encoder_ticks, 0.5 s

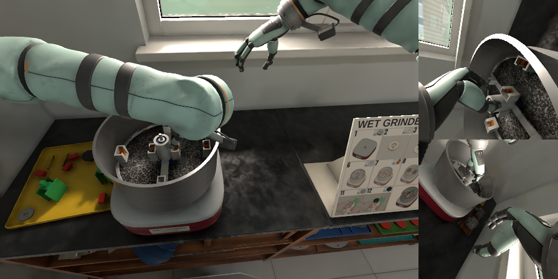R joints 102 61 -72 71 151 -85 -37, 599 -165 331, 21 0 -98, -1 100 0, 50, tips 12 8 104, 18 70 105, 4 71 105. L joints 111 37 -82 115 119 -135 139, 448 48 241, 1 43 -90, -100 2 0, 18, tips 13 -18 105, 13 -61 106, 5 -37 56. Torso joints 220. Base. Camera 159 -8 560, 65 -6 -75, -8 -100 1
3213,2737,1227,2858,3763,1081,1624,50,12,8,104,18,70,105,4,71,105,3309,2463,1114,3356,3403,507,3632,18,13,-18,105,13,-61,106,5,-37,56,220,0,0,2048

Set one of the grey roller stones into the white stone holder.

3215,2736,1226,2857,3763,1080,1626,51,12,8,104,18,70,105,4,71,105,3133,2628,1389,3427,3285,553,3231,19,12,-18,105,13,-62,106,5,-36,62,219,0,0,2048
